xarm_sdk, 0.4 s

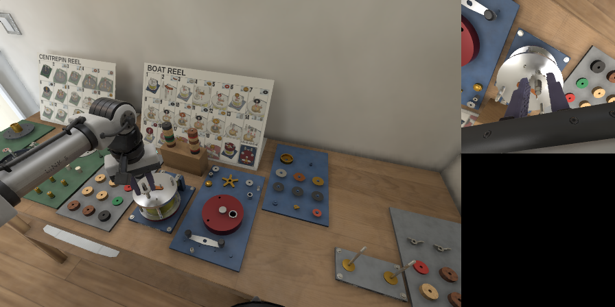R 526 355 139, 0 0 -100, -67 74 0, 27. Base. Head 18 43. Camera 249 26 602, 70 23 -68, 31 -95 0
arm.set_servo_cartesian([525.7, 354.5, 138.9, -179.7, 0.0, -137.7])
arm.set_gripper_position(206)
base.move(0.0, 0.0, 0.0)
head.move(18.0, 42.9)

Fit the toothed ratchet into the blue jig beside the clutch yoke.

arm.set_servo_cartesian([525.7, 354.5, 109.1, -179.8, 0.1, -137.8])
arm.set_gripper_position(179)
base.move(-0.1, 0.1, 0.0)
head.move(17.9, 43.0)
